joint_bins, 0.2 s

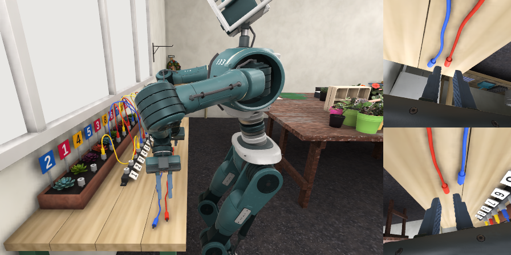R joints 83 7 -120 106 80 -102 10, 316 -116 55, 6 -62 -78, 100 9 1, 21. L joints 84 40 -123 119 70 -100 4, 309 288 54, -10 62 -78, -99 -15 0, 21. Torso joints 428. Base. Camera 238 824 466, -2 -94 -33, -100 1 1

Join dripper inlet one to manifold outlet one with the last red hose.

128 127 127 128 128 128 129 49 127 128 127 128 128 128 129 49 128 128 128 128
